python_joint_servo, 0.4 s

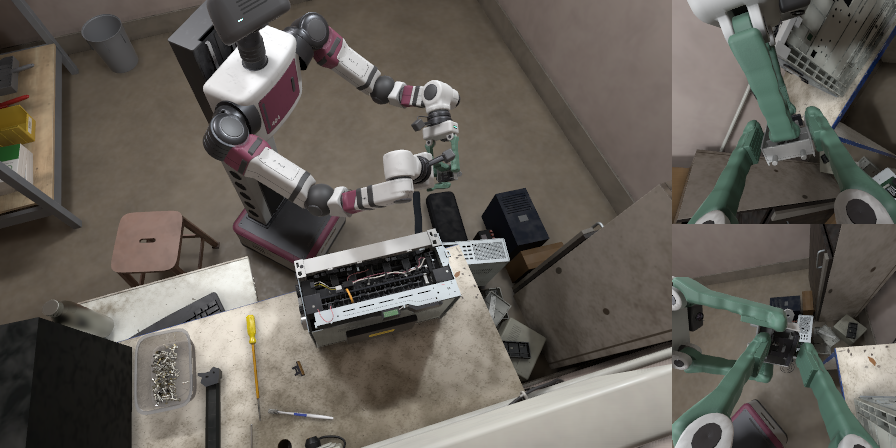R joints 62 9 70 -140 88 3, 606 18 253, 44 56 -70, 49 -80 -33, 32. L joints 45 18 77 -112 68 -85, 599 40 255, 51 -79 -35, -74 -20 -64, 48. Torso joints 685. Camera 669 -622 1216, -23 36 -90, 87 48 -3
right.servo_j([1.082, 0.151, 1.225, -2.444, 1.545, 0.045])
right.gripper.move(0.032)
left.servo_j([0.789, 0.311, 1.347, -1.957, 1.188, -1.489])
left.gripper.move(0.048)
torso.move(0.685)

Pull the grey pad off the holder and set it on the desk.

right.servo_j([1.083, 0.146, 1.211, -2.447, 1.533, 0.039])
right.gripper.move(0.014)
left.gripper.move(0.038)
